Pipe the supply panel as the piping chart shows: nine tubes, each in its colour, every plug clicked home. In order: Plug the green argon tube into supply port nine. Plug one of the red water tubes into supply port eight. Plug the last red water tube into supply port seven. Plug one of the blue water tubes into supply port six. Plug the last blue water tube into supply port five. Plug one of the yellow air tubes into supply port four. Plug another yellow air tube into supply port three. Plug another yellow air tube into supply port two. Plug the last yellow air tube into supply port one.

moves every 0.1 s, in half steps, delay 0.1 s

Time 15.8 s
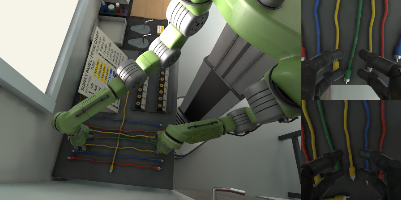C567 R426729290506599490487490401022t518481647i518519646m482519647r482481647e484659344 L517728286488599504513497599021t518519647i518482647m482482647r482519647e598679303

R507492534517478501500 L535498499494522487500
R504494520 L519496500
L507498502499504496500
R501498502502500499500
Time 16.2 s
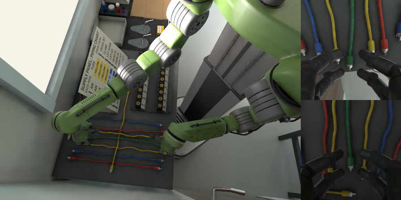C567 R427728296506600500499500400022t518481647i518519646m482519647r482481647e484658344 L523728285495600501525500597021t518519647i518482647m482482647r482519647e600678303

hold
R503498501500500500500
R503498501
R501502502 L503502501
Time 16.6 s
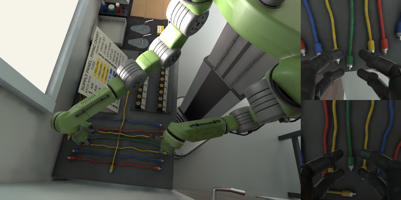C567 R427728296506600500499500400022t518481647i518519646m482519647r482481647e484658343 L523728285496600501525500597021t518519647i518482647m482482647r482519647e599677303

R501520502 L502520499
R501540502 L502540499
R499546503 L502548499501500502500
R499542503499500503500 L502544499
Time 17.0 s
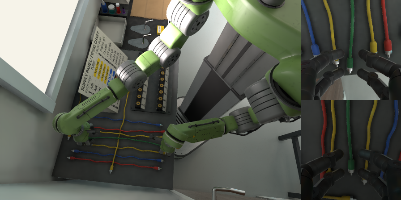C567 R427733296507600500499500400022t518481647i518519646m482519647r482481647e483659343 L523733285496600501525500597021t518519647i518482647m482482647r482519647e600679303

R501534502e503510501 L503536501e503520501
R503526501 L503526501
R503518501 L501518502
R503514501 L503514501
